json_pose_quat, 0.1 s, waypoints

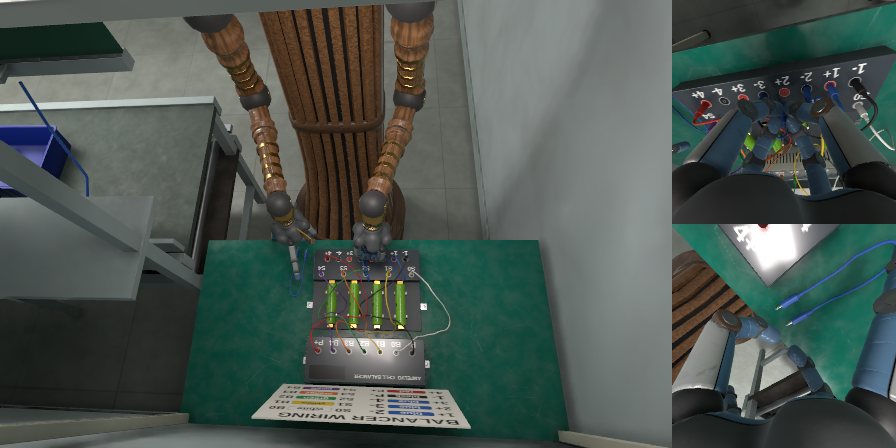R 402 -139 54, 5 1 -100, 14 -99 0, 21, tips 0 -20 163, 146 0 157, 0 21 163, -147 0 157. L 463 137 96, 21 -4 -98, -56 82 -15, 6, tips 0 13 178, 13 -1 178, 0 -13 177, -13 1 178. Base. Camera 931 175 1466, -39 -11 -92, -4 99 -10
{"right": {"position": [0.402, -0.139, 0.054], "rotation": [0.003, -0.997, -0.069, -0.027], "gripper": 0.021, "thumb": [0.000, -0.020, 0.163], "index": [0.146, 0.000, 0.157], "middle": [0.000, 0.021, 0.163], "ring": [-0.147, 0.000, 0.157]}, "left": {"position": [0.463, 0.137, 0.096], "rotation": [0.093, -0.299, 0.948, -0.051], "gripper": 0.006, "thumb": [0.000, 0.013, 0.178], "index": [0.013, -0.001, 0.178], "middle": [0.000, -0.013, 0.177], "ring": [-0.013, 0.001, 0.178]}, "base": [0.000, 0.000, 0.000]}

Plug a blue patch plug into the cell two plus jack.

{"right": {"position": [0.402, -0.139, 0.055], "rotation": [0.006, -0.997, -0.075, -0.026], "thumb": [0.000, -0.021, 0.164], "index": [0.147, 0.000, 0.157], "middle": [0.000, 0.020, 0.163], "ring": [-0.146, 0.000, 0.157]}, "left": {"position": [0.462, 0.138, 0.087], "rotation": [0.106, -0.299, 0.946, -0.062], "gripper": 0.000, "thumb": [0.000, -0.002, 0.169], "index": [-0.010, 0.000, 0.163], "middle": [0.000, 0.008, 0.164], "ring": [0.009, 0.000, 0.163]}}
